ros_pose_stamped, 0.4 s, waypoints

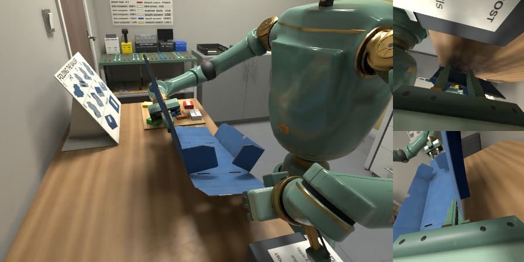R 540 -96 888, 2 96 -30, 98 -7 -18, 3. L 460 309 906, -9 -72 -68, 99 -12 0, 36. Base. Camera 703 612 1258, -30 -83 -47, -94 34 1
right_pose: {position: {x: 0.5403, y: -0.0960, z: 0.8882}, orientation: {x: -0.626, y: -0.506, z: -0.381, w: 0.455}}
right_gripper: {position: 0.0028}
left_pose: {position: {x: 0.4604, y: 0.3085, z: 0.9064}, orientation: {x: 0.685, y: 0.610, z: -0.298, w: 0.264}}
left_gripper: {position: 0.0364}
base: {forward: 0.0000, left: 0.0000, turn_left: 0.000}

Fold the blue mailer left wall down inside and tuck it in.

right_pose: {position: {x: 0.5401, y: -0.0792, z: 0.8631}, orientation: {x: -0.664, y: -0.530, z: -0.336, w: 0.407}}
right_gripper: {position: 0.0000}
left_pose: {position: {x: 0.4555, y: 0.2878, z: 0.8909}, orientation: {x: 0.671, y: 0.598, z: -0.326, w: 0.292}}
left_gripper: {position: 0.0360}
